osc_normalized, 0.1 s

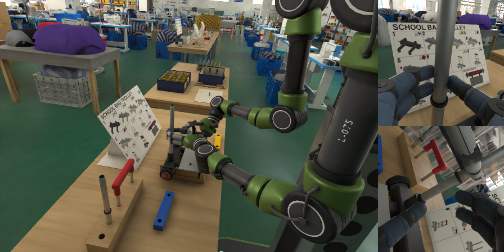R 398 -219 178, 69 71 -16, 44 -24 86, 33, tips 0 -26 145, 12 25 147, -12 25 147. L 451 -160 230, 86 -49 -10, -50 -87 -2, 12, tips 0 15 145, 12 -14 146, -12 -14 147. Base. Camera 280 582 685, 12 -87 -49, -98 -18 7

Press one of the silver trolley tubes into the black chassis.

[0.000, 0.000, 0.000, 0.000, 0.000, 0.000, 0.46, 0.000, 0.000, 0.000, 0.000, 0.000, 0.000, 0.000, 0.000, 0.000, -0.001, 0.000, -0.028, -0.005, -0.004, 0.000, 1.00, 0.000, -0.047, -0.031, 0.000, 0.038, -0.022, 0.000, 0.038, -0.022, 0.000, 0.000, 0.000]
